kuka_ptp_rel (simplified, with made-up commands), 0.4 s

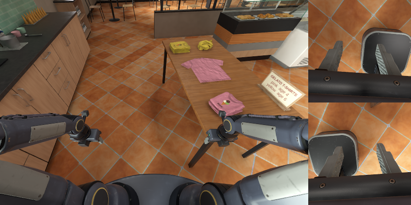R joints 1 5 -16 134 -30 30 6, 321 -296 983, 15 0 -99, 0 -100 0, 55. L joints 8 5 -10 134 -31 30 7, 321 303 982, 15 0 -99, 0 -100 0, 55. Torso joints 581. Base. Head 0 49. Camera 51 3 1593, 66 0 -75, 0 -100 0

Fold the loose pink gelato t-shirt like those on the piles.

R: PTP_REL {A1 -0.11, A2 -0.01, A3 0.04, A4 0.03, A5 -0.12, A6 0.05, A7 0.25}
L: PTP_REL {A1 0.11, A2 0.04, A3 -0.04, A4 -0.05, A5 0.12, A6 -0.05, A7 -0.24}
SET_base({forward 80.9, left 51.3, turn_left -11.12})
